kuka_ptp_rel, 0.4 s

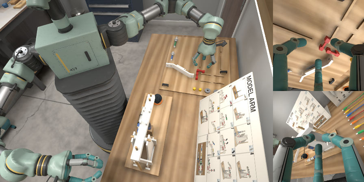R joints 77 36 -72 94 -79 42 -50, 593 11 235, 26 90 -34, 0 -35 -94, 20, tips 0 -18 146, 15 9 147, -16 9 147. L joints 89 116 -94 102 -122 103 -25, 174 655 73, 0 0 -100, 93 36 0, 61, tips 0 38 147, 33 -19 147, -33 -19 147. Torso joints 359. Base. Camera 752 177 799, -59 6 -81, 28 95 -13

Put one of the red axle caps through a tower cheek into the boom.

R: GRIP(19.3)
L: PTP_REL {A1 1.57, A2 -0.61, A3 -5.49, A4 -0.17, A5 0.83, A6 -5.18, A7 2.91}
L: GRIP(61.1)
